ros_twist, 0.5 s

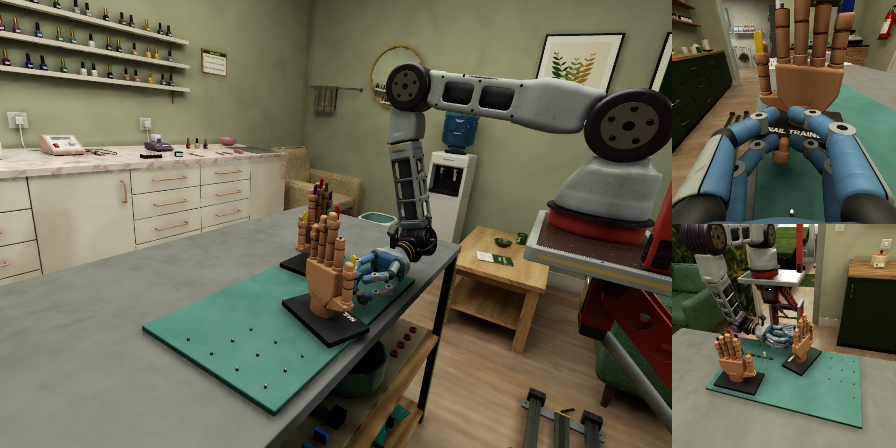R 562 238 73, 11 98 -16, 99 -11 -1, 8, tips 18 -12 146, 18 12 147, -18 12 147, -18 -13 147. Camera 269 859 412, 49 -82 -30, -84 -53 9

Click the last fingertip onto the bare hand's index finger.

twist: {linear: {x: 0.001, y: 0.001, z: -0.019}, angular: {x: 0.00, y: 0.00, z: 0.00}}
gripper: {position: 0.008}
thumb: {thumb_x: 0.000, thumb_y: 0.000, thumb_z: 0.000}
index: {index_x: 0.000, index_y: 0.000, index_z: 0.000}
middle: {middle_x: 0.000, middle_y: -0.002, middle_z: -0.002}
ring: {ring_x: 0.000, ring_y: 0.000, ring_z: 0.000}
